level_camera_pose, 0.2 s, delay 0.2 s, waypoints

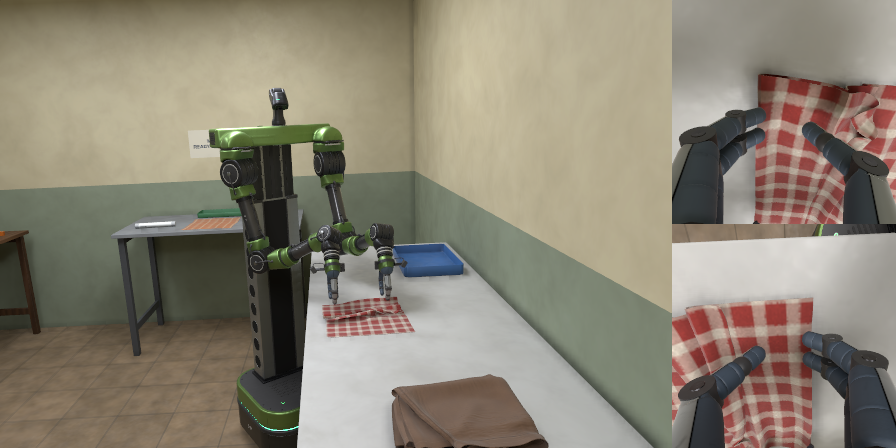R -36 664 1770, 1 100 1, -8 -1 100, 37, tips 0 -28 145, 12 27 147, -12 26 147. L 165 664 1786, 0 100 1, 9 1 -100, 36, tips 0 27 145, 12 -26 147, -12 -26 147. Base. Camera 709, -1 21 98, 100 4 0
R491666692501600501492499600037t500500500i500500500m500500500 L541666696500600501509501400036t500500500i500500500m500500500 B500500500

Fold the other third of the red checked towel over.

R491672694501600500493500600037t500501500 L541672697500600501507501400037
